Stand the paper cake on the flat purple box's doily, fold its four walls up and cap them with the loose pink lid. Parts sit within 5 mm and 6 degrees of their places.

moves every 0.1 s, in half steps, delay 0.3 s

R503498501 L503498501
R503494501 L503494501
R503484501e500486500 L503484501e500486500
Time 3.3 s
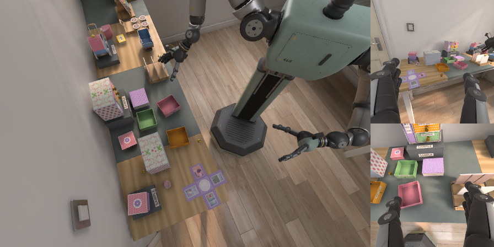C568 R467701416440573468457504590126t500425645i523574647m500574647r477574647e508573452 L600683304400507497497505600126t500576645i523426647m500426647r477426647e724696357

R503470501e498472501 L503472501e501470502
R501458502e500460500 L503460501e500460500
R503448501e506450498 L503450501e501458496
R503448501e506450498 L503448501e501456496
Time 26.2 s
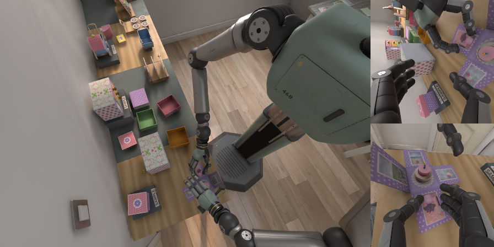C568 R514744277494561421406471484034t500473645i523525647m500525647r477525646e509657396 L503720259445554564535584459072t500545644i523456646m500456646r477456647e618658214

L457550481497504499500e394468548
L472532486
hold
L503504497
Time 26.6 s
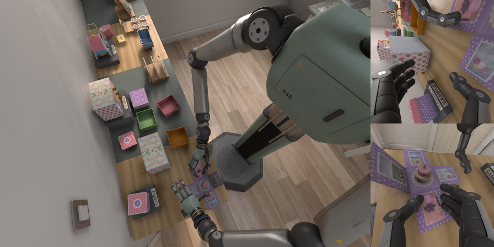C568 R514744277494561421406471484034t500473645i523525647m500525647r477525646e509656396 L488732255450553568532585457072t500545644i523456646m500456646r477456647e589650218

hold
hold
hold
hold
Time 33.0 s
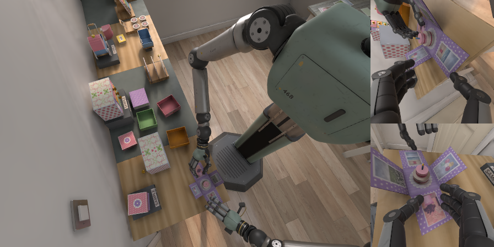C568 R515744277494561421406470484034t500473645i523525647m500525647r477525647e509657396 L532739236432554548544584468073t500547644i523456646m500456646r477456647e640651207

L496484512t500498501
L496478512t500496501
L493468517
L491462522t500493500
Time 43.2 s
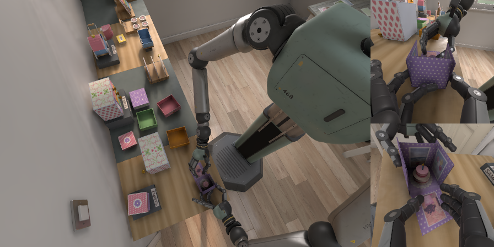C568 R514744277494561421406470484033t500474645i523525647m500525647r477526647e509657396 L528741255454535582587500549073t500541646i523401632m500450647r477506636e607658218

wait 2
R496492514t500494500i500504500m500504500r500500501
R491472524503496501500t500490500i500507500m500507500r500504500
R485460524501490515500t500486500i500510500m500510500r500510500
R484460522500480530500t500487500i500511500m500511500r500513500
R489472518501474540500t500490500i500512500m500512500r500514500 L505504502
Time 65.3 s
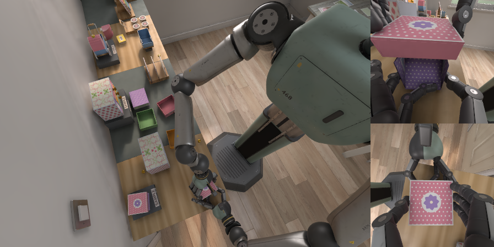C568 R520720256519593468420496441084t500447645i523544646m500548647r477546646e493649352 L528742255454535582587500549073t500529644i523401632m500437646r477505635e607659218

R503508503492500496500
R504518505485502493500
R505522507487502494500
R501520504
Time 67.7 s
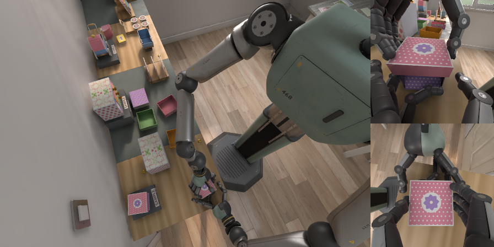C568 R520730257522589460419494442084t500447645i523544647m500548647r477546646e496653359 L528742255454535582587500549111t500559645i523401632m500430647r477516625e607659218

Lm500503501
Rt500507501i500498500m500494500r500496500 L504498499
Rt500502500i500499500m500498500r500499500 L511494483
R503502501t500499500i500501500m500501500r500501500 L522492467
R503500501 L528484459
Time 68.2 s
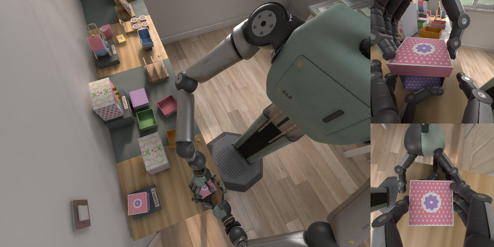C568 R520730257522589460419494442084t500447645i523544647m500548647r477546646e496653359 L528742255454535582587500549120t500562645i523401632m500424646r477516625e607659218

R503498501t500499500i500502500m500501500r500501500 L528476459
R501496502m500501500r500501500 L525466462
R501490502t500497500i500504500m500503500r500503500 L524458466
R499476504t500494500i500511500m500506500r500508500 L525456468e534476469
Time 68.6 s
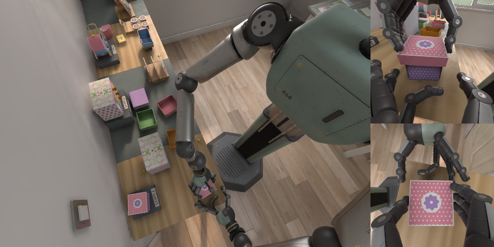C568 R520730257522589460419494442087t500445645i523544646m500550646r477548646e496653359 L532740247454535582587500549120t500562645i523401632m500424645r477516625e609657215

R498460507t500492500i500513500m500509500r500510500 L521458469e528476471
R494436513t500493500i500513500m500509500r500510500 L513472483
R490414520t500497500m500505500e470466510
R486398526i500504500e464456512
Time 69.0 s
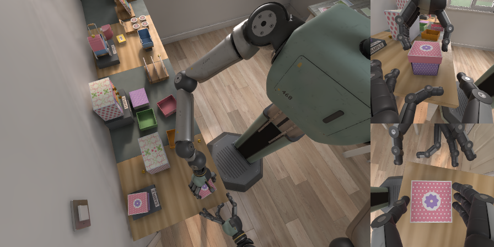C568 R520726257522589461419494442095t500442645i523551647m500554647r477553647e496652359 L537731239454535582587500549120t500562645i523401632m500424645r477516625e618653209

R486400528i500501500e467458509 L499498503
R493436517
R500478506
hold
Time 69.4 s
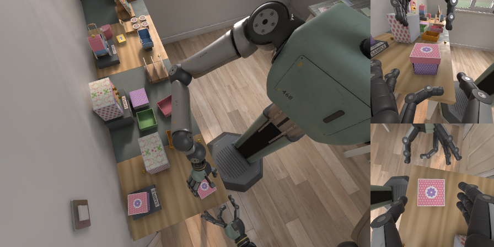C568 R518707261521589460419494442105t500438645i523561647m500560647r477560647e490646362 L538729238454535582587499549120t500562645i523401632m500424645r477516625e620651207

hold
R501500502
hold
hold
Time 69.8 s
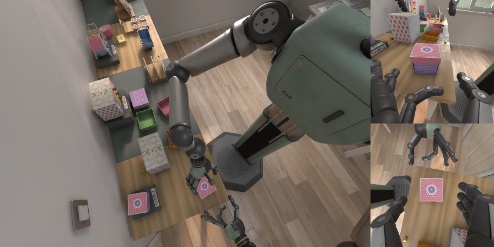C568 R517702263522589461419494442105t500438645i523561647m500560647r477560647e487642363 L538729237454535582587499549120t500562645i523401632m500424645r477516625e620651207

hold
hold
hold
hold
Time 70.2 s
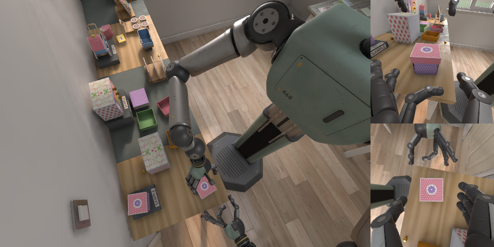C568 R517702263522589461419494442105t500437645i523561647m500560647r477560647e487642363 L538729237454535582587499549120t500562645i523401632m500424645r477516625e620651207

hold
hold
hold
hold
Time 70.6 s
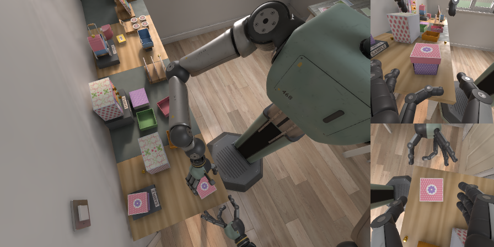C568 R517702263522589461419494442105t500437645i523561647m500560647r477560647e487642363 L538729237454535582587499549120t500562645i523401632m500424645r477516625e620651207

done
